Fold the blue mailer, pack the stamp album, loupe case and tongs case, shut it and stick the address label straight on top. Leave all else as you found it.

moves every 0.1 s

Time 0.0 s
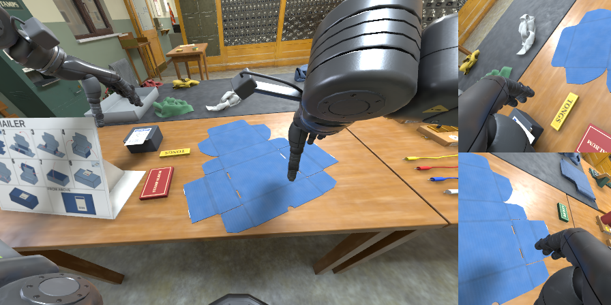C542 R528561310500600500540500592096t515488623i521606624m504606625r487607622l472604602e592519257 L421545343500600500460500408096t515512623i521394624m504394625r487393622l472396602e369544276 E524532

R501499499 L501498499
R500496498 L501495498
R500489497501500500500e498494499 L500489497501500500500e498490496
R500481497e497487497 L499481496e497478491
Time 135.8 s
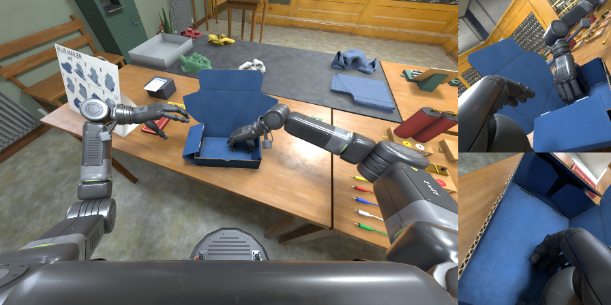C555 R509636346501600500403501522052t515512625i521579625m504579625r487582622l473584609e595583297 L448605348558581510421559482096t515512623i521396625m504394626r488394621l472396602e404614274 E500553

Ri499505501m500505501 L516516507503523491500
L515522505502517493500
Ri499506501 L517527502501510496500
Ri499507501m499505501 L520527501
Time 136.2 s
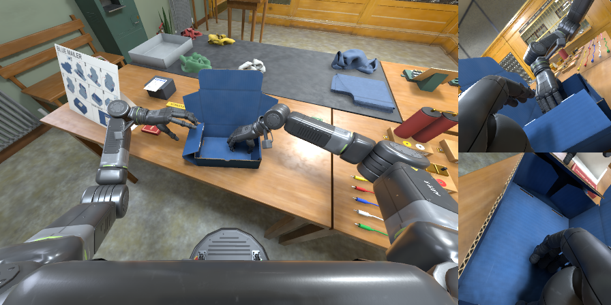C555 R509635346501600500402501522052t515513625i521579625m504581625r487582622l473584609e595583297 L455613350568574497426568504096t515512623i521396625m504394626r488394621l472396602e411611282 E500553

Rt500498499 L519522500500501500500
Ri499508501 L515513499
Rm500504502 L509505500
Rt500497500i499509501
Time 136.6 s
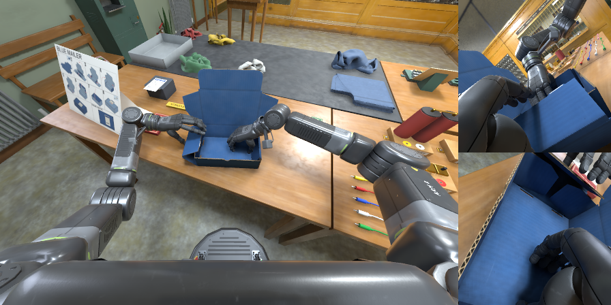C555 R509635346500600500402500522053t515513624i521579625m504582625r487582622l473584609e595583297 L461620349568574496427568504096t515512623i521396625m504394626r488394621l472396602e414614282 E500553

L501500501
Rt500497500m500503501
Rt500497500i499510500
hold
Ri499511500 L499500501
L499500502
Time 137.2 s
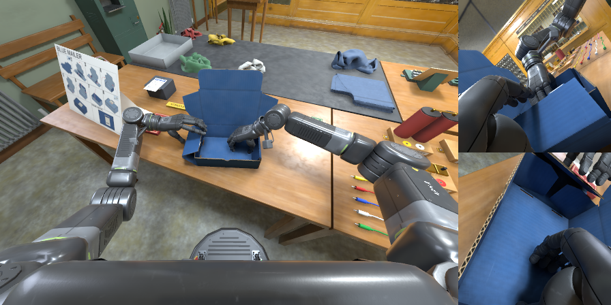C555 R509635346500600500402500522054t515512624i521580626m504583625r487582622l473584609e595583297 L461620349567574496426568504096t515512623i521396625m504394626r488394621l472396602e415614282 E500553

Ri499512500 L500501503
R502511499m501502501
L500500501
Ri499512499
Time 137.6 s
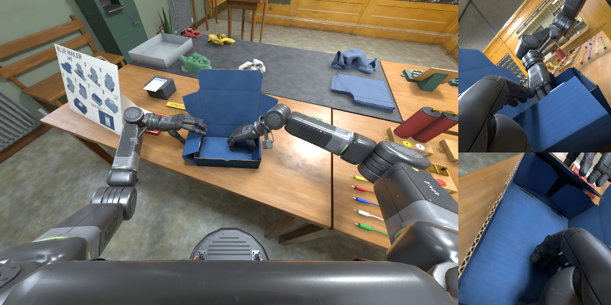C555 R509635346500600500402500522056t516512624i521582626m504583625r487582622l473584609e595583296 L461620350567574496426568504096t515512623i521396625m504394626r488394621l472396602e415613282 E500553

Ri499511499
hold
Rt499501500i500503500m499501501 L500500501
Rt500507500i501495501m499499501 L501499502
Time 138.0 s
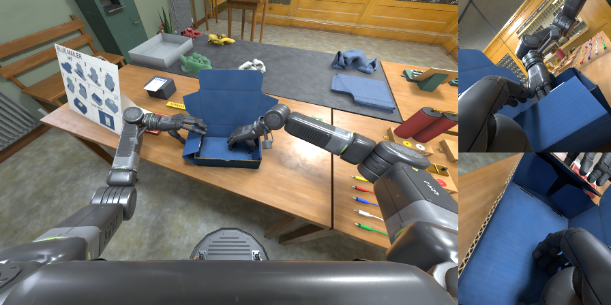C555 R509636346501600500403501522060t515511624i520589625m505582625r487582622l473584609e595583296 L461620350567574496426568504096t515512623i521396625m504394626r488394621l472396602e415613282 E500553

Rt500513499i501491500m499498500 L505494501500500498500
Rt501516498i501489500m500497500 L509489500500500496500
Rt500511499i501489500m500497500 L511489499500500496500
Rt500502500m500499500 L510491499500500497500
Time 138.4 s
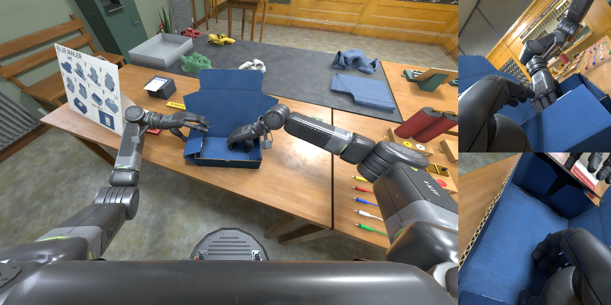C555 R509636346500600500403500522042t516526623i520587625m505579624r487582622l473584609e595583296 L465616350571571496430571504096t515513623i521396625m504394626r488394621l472396602e417614282 E500553

Rt499495501 L510493499500500498500
Rt499492501i500492500m500502500 L510494500500500498500t500499500
Rt499491501i500493501m500502501 L510495500
Rt499491501 L510495499500500498500
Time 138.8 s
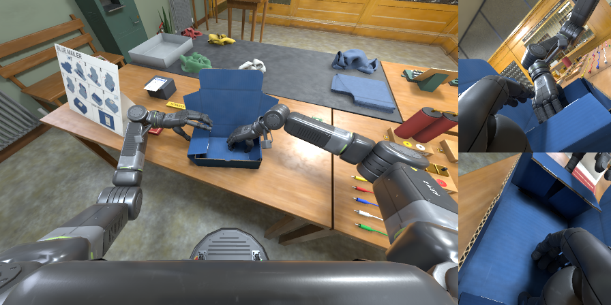C555 R509635346500600500403500523046t515522624i520586625m504579625r487582622l473584609e595583296 L468614350572569496431572504096t515513622i521396625m504394626r488394621l472396602e419614282 E500553

Rt499491501i501494501 L511495499500500498500t500498501
L510496499500500498500
Rm500502500 L510497499500500498500t500497501
Rt500494500 L510498499
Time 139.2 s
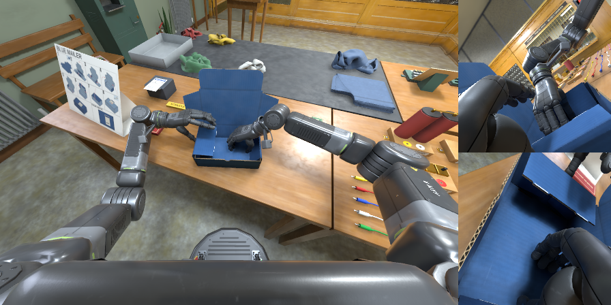C555 R509635346500600500403500523050t515518624i521587625m505580625r487582622l473584609e595583296 L472613349574567496433574504096t515513623i521396625m504394626r488394621l472396602e421615282 E500553

Ri500494500 Lt500497501
Lt500496501
Ri500495500
hold
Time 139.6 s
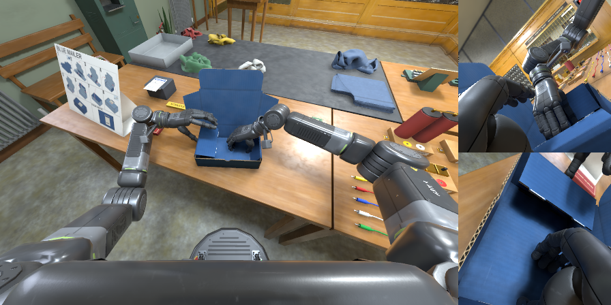C555 R509635346500600500403500523051t515517624i521587625m504581625r487582622l473584609e595583296 L473613349574567496433574504096t515513623i521396625m504394626r488394621l472396602e422615282 E500553

hold
Lt500496501i500496499m500509500r499507501l500507504
Li501505501m500516501r499516503l498513506
Li501516504m499516501r498516503l496514506
Li502516503m498511502r497516501l497515505
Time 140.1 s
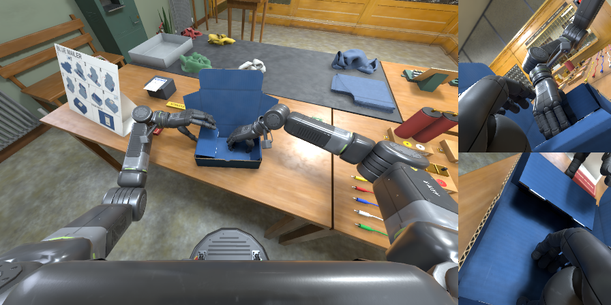C555 R509635346500600500403500523051t515517624i521587625m504581625r487582622l473584609e595583296 L473613349574567496433575504093t515513622i522402626m504408626r487407624l470408608e421616282 E500553

Li501516502m499510502r499516500l498515503
Li500516501m500510501r500516499l499515502
Li499516500m501511500r501513499l501514501
Li499516499m501512500r501512499l503513500
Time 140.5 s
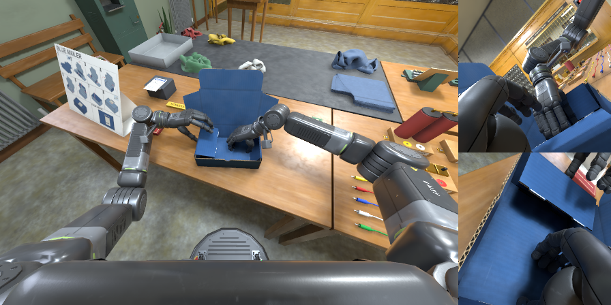C555 R509635346500600500403500523051t515517624i521587625m504581625r487582622l473584609e595583296 L473613349574567496433575504075t515513622i522424629m503421628r486427624l468427612e421615282 E500553

Li499516497m500511499r501511499l503510499
Li499514497m500511499r501511499l502506499
Lm500512498r501508499l502504499
Lm501511498r501505499l502504498
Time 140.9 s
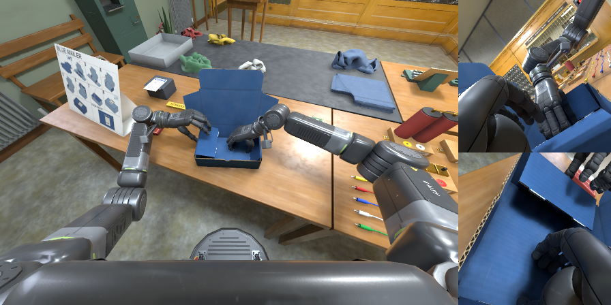C555 R509635346500600500403500523051t515517624i521587625m504581625r487582622l473584609e595583296 L473613349574567496433575504059t515513622i521442625m503436627r487441622l471437611e421615282 E500553

hold
L502500500500500501500
L504502500500500505500
L506503499500500511500
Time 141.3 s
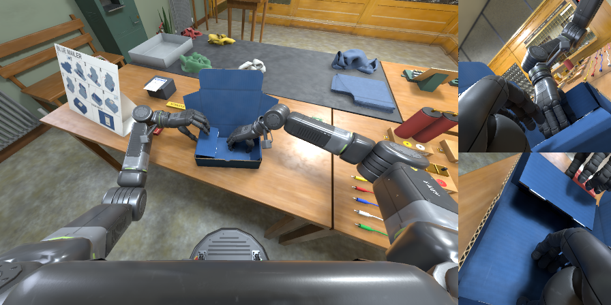C555 R509635346500600500403500523051t515517624i521587625m504581625r487582622l473584609e595583296 L473613349573569496432573504055t515512623i521443625m504443625r488443622l473441609e421615282 E500553

L509505499501500516500
L510506499501500519500
L510508500501500519500
L510509499501500519500
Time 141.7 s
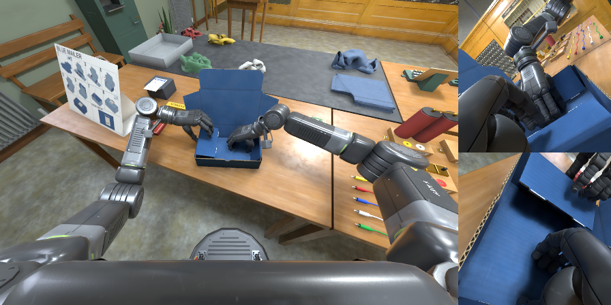C555 R509636346500600500403500523051t515517624i520587625m504581625r487582622l473584609e595583296 L476616349554584497416554505054t515512623i521443625m504443625r488443622l473441609e419613284 E500553

L509510499502500519500
L509511499502500520500
L508513500501500520500
L508513500501500519500
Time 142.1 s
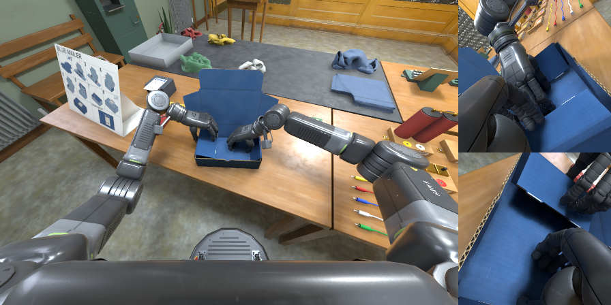C555 R509635346500600500403500523051t515517624i520587625m504581625r487582622l473584609e595583296 L478622349528596499404528506054t515512623i521443625m504443625r488443622l473441609e419610288 E500553

L507513499501500518500
L506511499501500514500m499500500
L505510499501500510500
L504508499500500506500
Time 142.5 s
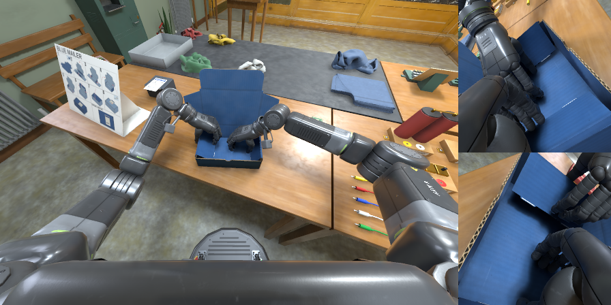C555 R509636346500600500403500523052t515516624i520585625m504581625r487582622l473584609e595583297 L478626349507600500400507506056t515513622i521443625m503443625r488443622l473441609e420607291 E500553

L503505499500500503500m500501500
Lm501501500
hold
Lm502500500
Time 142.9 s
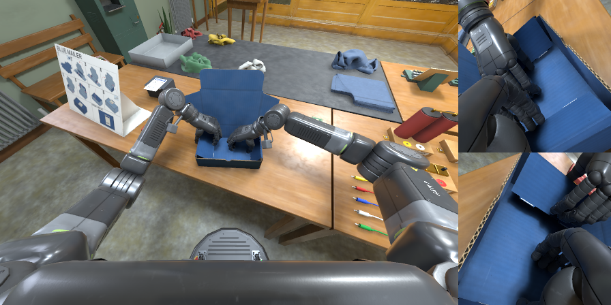C555 R509636346500600500403500523052t515516624i520585625m504581625r487582622l473584609e595583297 L478627349504600501400503506056t515514622i521443625m504443625r488443622l473441609e420607291 E500553

Lt500492502i500502500m500501500r500503500l500502500
L501506499499500501500i500504500m499500500r500505500l500504500
L498510499499500503500i500504500r500505500
L496511500r500504500l500504500
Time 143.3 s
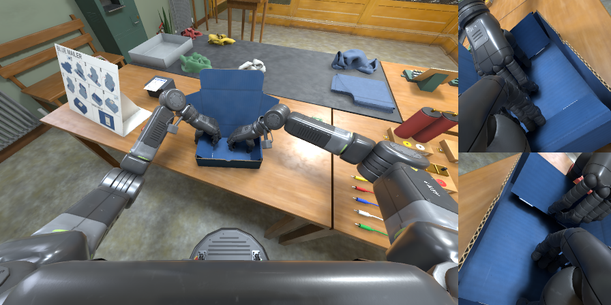C555 R509636346500600500403500523052t515516624i520585625m504581625r487582622l473584609e595583296 L477628349501600500400500506051t515510623i521446625m504443625r487448622l472444609e420607291 E500553

L495510500t500480503i499506497m501504498l500504500
L494508500501500499500t501465502i499512494m501508496
L492507500502500499500t502456499i499517491m501510495
L493506499503500499500t501468498
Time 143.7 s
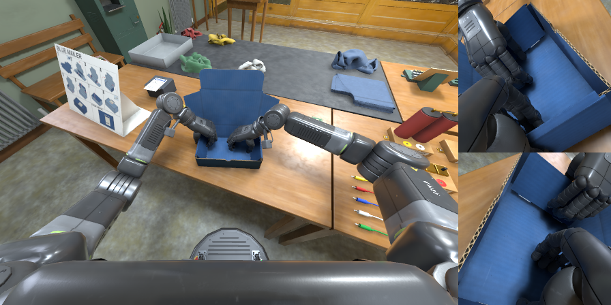C555 R509635346500600500403500523052t515516624i520585625m504581625r487582622l473584609e595583296 L473631350500600502400500505018t515487626i519456621m505452621r487449622l472448609e418608289 E500553

L496504499504501499500t502464490i499517493m501512498r500504500l500503500
L497504499505501499500t502465489i499517493
L498505499505500499500t503466488i499517492m501508499
L498504498506500499500t502468490
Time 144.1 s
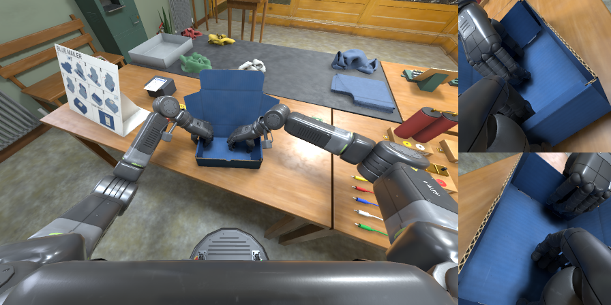C555 R509636346500600500403500523053t515515624i520585625m504581625r487582622l473584609e595583297 L471632350501600509400500506005t515479624i520460622m504459622r487453622l472451609e415609287 E500553

L498504498506500499500t502469490m501505497
L497505498506500499500i498513492m501506496
L497505499505500499500
L497505499
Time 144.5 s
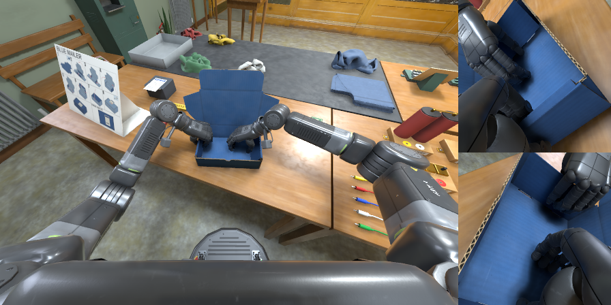C555 R509636346500600500403500523053t515516624i520585625m504581625r487582622l473584609e595583297 L471632350501598518400500506004t515478623i520460622m504459622r487453622l472451609e412611284 E500553

hold
Li498512493m501507495
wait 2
L498504499503501498500t501475493i499504498m501507496
L498504499508501497500t501479494i500502499m501506496
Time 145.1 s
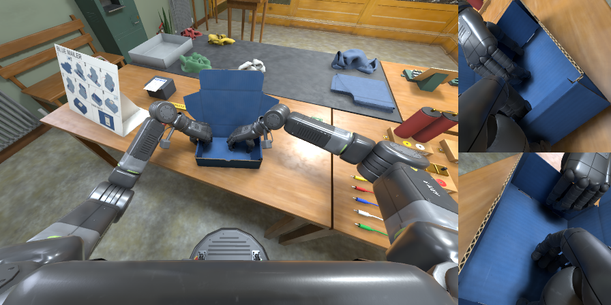C555 R509636346500600500403500523053t515516624i520585625m504581625r487582622l473584609e594583297 L470632350503598521400501507004t515477623i520458623m504458623r487453622l472451609e412611283 E500553

L498503498516501495500t501482495i499507496
L498501497522502493500t500484496i500508496m501506496
L498501497526503492500t500486497i499506497
L498500498527503492500t500486497
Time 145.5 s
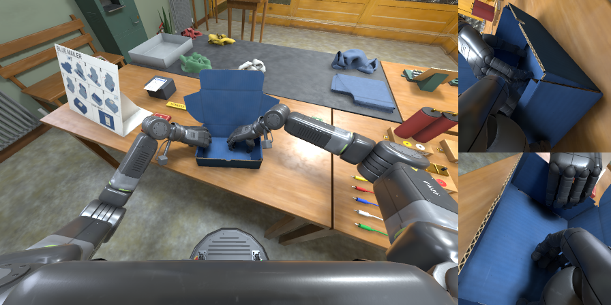C555 R509635346500600500403500523053t515515624i520585625m504581625r487582622l473584609e595583297 L471632349512586549401507511006t515478623i521457623m504457623r487453622l472451609e407617271 E500553

L499501499523502493500t500487497
L499503500518502495500t499485497i498505498m501507495
L499506501511501497500i497504498
L500510502506501498500t499486497i497505498e503507488
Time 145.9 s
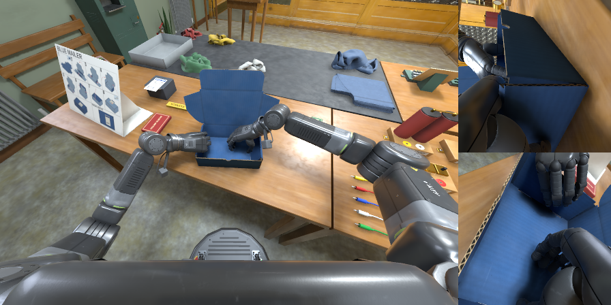C555 R509636346500600500403500523053t515515624i520585625m504581625r487582622l473584609e595583297 L470632350518573566402510515005t515477623i521457623m505457623r487453622l472451609e405621260 E500553

L500513502i498506497
L500515502
L500517502t502485497i500507497m500502500
L500518502
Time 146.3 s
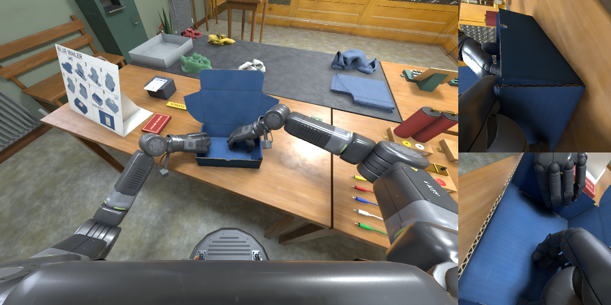C555 R509635346501600501403500523054t515515624i520586625m504582625r487582622l473584609e595584297 L470633350518572567402511514005t514477623i522457623m504457623r487453622l472451609e405622260 E500553

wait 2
Li497504498
L500517502
hold
L500518502
L501520502i498506497
L501522502
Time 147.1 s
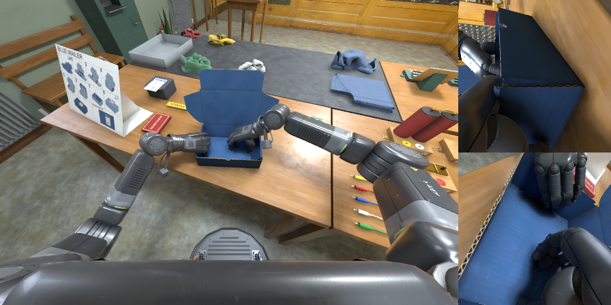C555 R509635347500600501403500523054t515515624i520586625m504582625r487582622l473584609e594584298 L470633350517573566401510514005t513477623i521458623m504457624r487453622l472451609e405622261 E500553

L500524502
L500525502
R500501503500500500500 L500501502500500500500
L500501503500500500500
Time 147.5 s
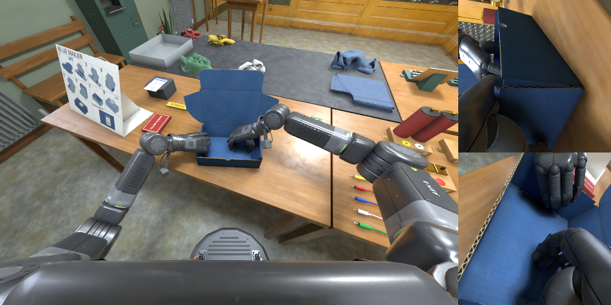C555 R509635347500600501403500523054t515515624i520585625m504582625r487582622l473584609e594584298 L470633350515576564401509513005t512476623i519457623m504456624r487453622l472451609e405621262 E500553

hold
hold
hold
L500499500504503497500
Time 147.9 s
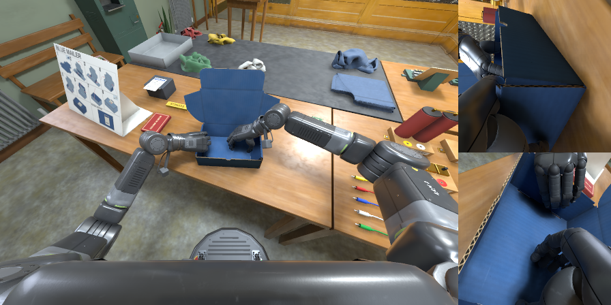C555 R509635346500600501403500523054t516514624i520583625m504582625r487582622l473584609e595583296 L470633350516575565401510513005t513476623i519457623m504456624r487453622l472451609e405621260 E500553

L500496500507505496500
L500494502508506495500t502486497
L499494503507506494500t499485497
L498495504507506493500t497485496
